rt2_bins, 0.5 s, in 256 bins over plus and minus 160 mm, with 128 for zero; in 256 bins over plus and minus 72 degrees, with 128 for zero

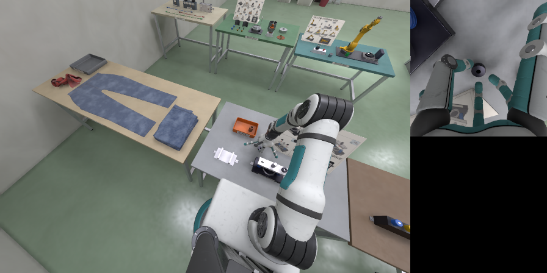R 585 33 886, 0 0 -100, 100 -2 0, 44, tips 0 -30 147, 113 -37 129, 18 25 147, -18 24 147, -113 -37 129. Base. Camera 5 216 1790, 46 22 -86, 42 -91 0

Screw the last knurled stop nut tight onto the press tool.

0 128 128 116 128 128 128 211 128 135 128 128 128 128 124 122 128 133 121 128 128 128 128 128 128 128
